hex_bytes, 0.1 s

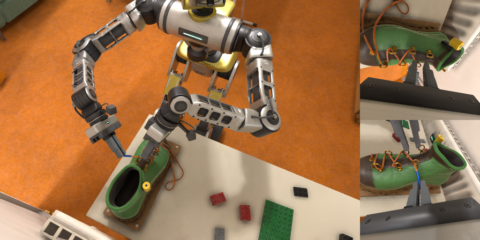R -172 735 318, 53 53 -66, -34 -58 -74, 5. L -81 696 303, -46 79 -41, -35 -58 -74, 16. Base. Camera 862, 3 85 52, 100 -3 0

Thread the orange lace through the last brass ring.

7938157217C87497EBFFF8628237B17DD765819DBB800800800
